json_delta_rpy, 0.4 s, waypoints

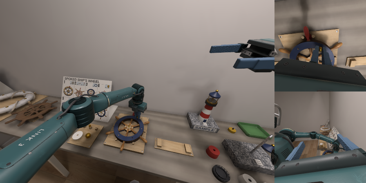R 373 -246 486, 19 98 -7, 97 -18 13, 110. L 574 -16 60, 0 0 -100, -54 -84 0, 11. Base. Camera 119 -2 526, 86 -2 -51, -2 -100 0

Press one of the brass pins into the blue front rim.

{"right": {"position": {"x": 0.2, "y": 0.0, "z": -0.2}}, "left": {"position": {"x": -0.3, "y": 0.1, "z": -12.2}, "grip": 0.00}, "base": {"forward": -0.2, "left": 0.2, "turn_left": 0.0}}
